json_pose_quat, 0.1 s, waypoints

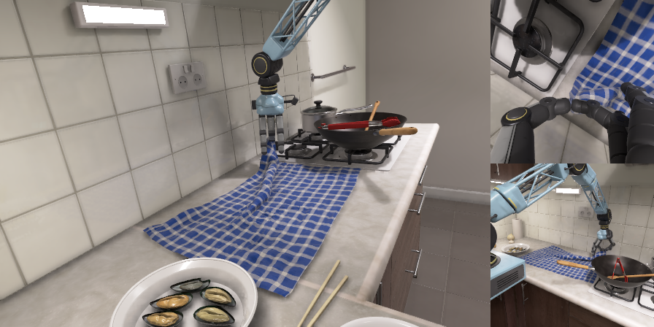R 856 -263 104, 10 -13 -99, -45 88 -16, 0, tips 0 -14 158, 30 95 176, 0 7 161, -30 95 177. Camera 310 746 390, 53 -79 -31, -84 -52 -12
{"arm": {"position": [0.856, -0.263, 0.104], "rotation": [0.036, -0.236, 0.968, -0.074], "gripper": 0.000, "thumb": [0.000, -0.014, 0.158], "index": [0.030, 0.095, 0.176], "middle": [0.000, 0.007, 0.161], "ring": [-0.030, 0.095, 0.177]}}

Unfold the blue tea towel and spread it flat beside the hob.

{"arm": {"position": [0.823, -0.227, 0.133], "rotation": [0.024, -0.243, 0.967, -0.069], "thumb": [0.000, -0.005, 0.153], "middle": [0.000, -0.006, 0.153]}}
